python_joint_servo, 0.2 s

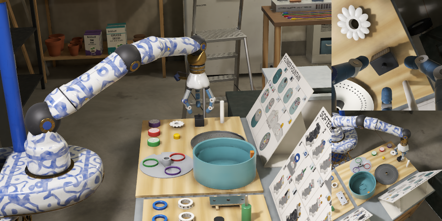R joints -22 59 27 45 -23 78 15, 595 335 77, 1 1 -100, 90 44 2, 61, tips 0 -39 146, 33 19 147, -33 19 147. Torso joints 508. Base. Camera 375 -1635 879, 4 93 -38, 100 -7 -5
arm.servo_j([-0.381, 1.029, 0.471, 0.792, -0.405, 1.369, 0.256])
arm.gripper.move(0.061)
arm.move_thumb(0.000, -0.039, 0.146)
arm.move_index(0.033, 0.019, 0.147)
arm.move_middle(-0.033, 0.019, 0.147)
torso.move(0.508)
base.move(0.000, 0.000, 0.000)

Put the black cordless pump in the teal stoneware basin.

arm.servo_j([-0.391, 1.055, 0.468, 0.754, -0.402, 1.401, 0.248])
arm.gripper.move(0.062)
arm.move_middle(-0.034, 0.019, 0.147)
